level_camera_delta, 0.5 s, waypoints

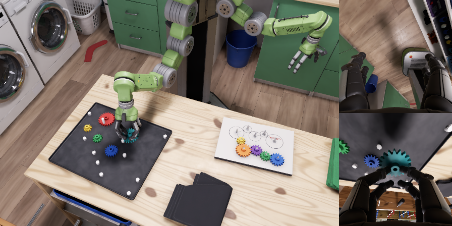R -219 1036 713, -4 94 -33, 99 0 -12, 16, tips 18 -16 147, 18 16 147, -18 12 145, -18 -12 145. L 654 1051 1149, 0 100 0, -85 0 -52, 126, tips 18 74 147, 18 -74 147, -18 -74 147, -18 74 147. Base. Camera 1148, -3 78 62, 100 4 0

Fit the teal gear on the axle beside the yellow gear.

R691501520500436499485t500503499i500495499m500500500r500500500 L500500500500500500500 B500500500
